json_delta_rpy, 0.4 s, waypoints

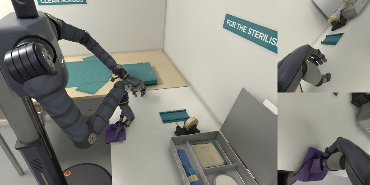R 349 -52 897, -53 -3 -85, 78 -41 -47, 0, tips 14 39 126, 22 51 126, 3 49 127, -13 47 122, -27 49 109. L 517 180 912, 26 -23 -94, -70 63 -35, 34, tips 15 -22 124, 21 -71 126, 4 -72 125, -12 -72 122, -28 -74 109. Base. Camera 236 -794 1611, 23 80 -56, 96 -28 -1

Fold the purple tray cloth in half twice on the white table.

{"right": {"position": {"x": 1.9, "y": 7.0, "z": -0.7}, "rotation": {"roll": -2.5, "pitch": 1.3, "yaw": -3.8}, "thumb": {"thumb_x": 1.1, "thumb_y": 15.0, "thumb_z": -4.6}, "index": {"index_x": -1.3, "index_y": -8.8, "index_z": -3.3}, "middle": {"middle_x": 1.1, "middle_y": -5.3, "middle_z": -2.5}, "ring": {"ring_x": 0.0, "ring_y": -0.1, "ring_z": 0.0}, "little": {"little_x": 0.4, "little_y": 0.6, "little_z": -0.2}}, "left": {"position": {"x": -0.1, "y": -0.1, "z": 0.0}, "thumb": {"thumb_x": 0.0, "thumb_y": -0.1, "thumb_z": 0.0}, "index": {"index_x": 0.0, "index_y": -0.1, "index_z": 0.0}, "middle": {"middle_x": -0.1, "middle_y": 0.0, "middle_z": 0.5}, "little": {"little_x": 0.2, "little_y": 0.3, "little_z": -0.2}}}
